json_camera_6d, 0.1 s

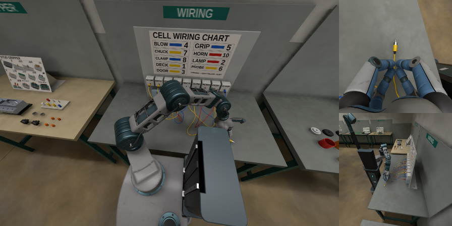R 363 133 743, 37 69 62, -87 48 -2, 10, tips 0 -15 158, 15 0 158, 0 15 158, -14 0 157. Base. Head -83 52. Camera 736, 0 -62 -78
{"arm": {"position": [0.363, 0.133, 0.743], "rotation": [0.317, 0.535, -0.783, -0.875, 0.484, -0.023], "gripper": 0.010, "thumb": [0.000, -0.015, 0.158], "index": [0.015, 0.000, 0.158], "middle": [0.000, 0.015, 0.158], "ring": [-0.014, 0.000, 0.157]}, "base": [0.000, 0.000, 0.000], "head": [-1.450, 0.902]}

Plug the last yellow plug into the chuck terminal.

{"arm": {"position": [0.389, 0.144, 0.740], "rotation": [0.252, 0.486, -0.837, -0.856, 0.516, 0.041], "gripper": 0.010, "thumb": [0.000, -0.015, 0.158], "index": [0.015, 0.000, 0.158], "middle": [0.000, 0.015, 0.158], "ring": [-0.014, 0.000, 0.157]}, "base": [0.000, 0.000, 0.000], "head": [-1.450, 0.901]}
